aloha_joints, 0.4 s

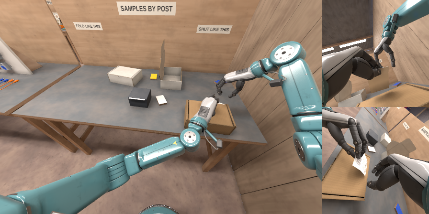R joints 76 28 -25 69 69 -95 -45, 638 -239 952, 7 -3 -100, 42 91 0, 29, tips 15 25 125, 21 69 125, 4 68 126. L joints 44 -6 -62 86 -67 -40 98, 572 -181 945, 75 -54 -37, -46 -2 -89, 0, tips 15 -41 123, 21 -52 125, 4 -53 124. Torso joints 217. Base. Head 8 45. Camera 187 12 1273, 70 10 -71, 14 -99 0
[0.771, -0.111, -1.084, 1.499, -1.162, -0.694, 1.707, 0.00, 0.015, -0.041, 0.123, 0.021, -0.052, 0.125, 0.004, -0.053, 0.124, 1.320, 0.484, -0.438, 1.205, 1.200, -1.649, -0.791, 0.30, 0.015, 0.025, 0.125, 0.021, 0.069, 0.125, 0.004, 0.068, 0.126, 0.217, 0.000, 0.000, 0.000, 0.141, 0.785]

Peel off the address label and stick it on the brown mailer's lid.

[0.770, -0.107, -1.081, 1.500, -1.162, -0.689, 1.708, 0.01, 0.015, -0.046, 0.121, 0.020, -0.047, 0.123, 0.004, -0.051, 0.123, 1.320, 0.484, -0.438, 1.205, 1.200, -1.649, -0.791, 0.30, 0.015, 0.024, 0.125, 0.022, 0.069, 0.125, 0.004, 0.068, 0.125, 0.217, 0.000, 0.000, 0.000, 0.142, 0.785]
